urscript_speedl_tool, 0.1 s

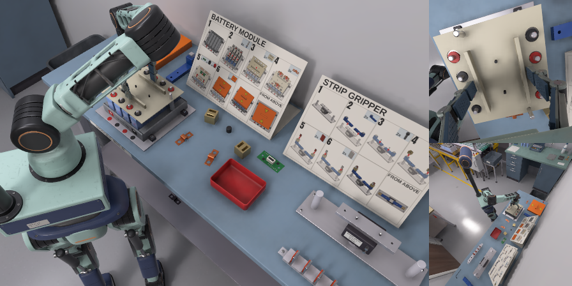R -263 936 960, 1 100 0, 67 -1 74, 104. Base. Camera 1914, 0 80 60, 100 0 0

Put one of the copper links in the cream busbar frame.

speedl(in_tool([0.091, 0.030, -0.107, 0.00, 0.00, 0.00]), a=5)
rq_move(86)
set_base([0.000, 0.000, 0.00])
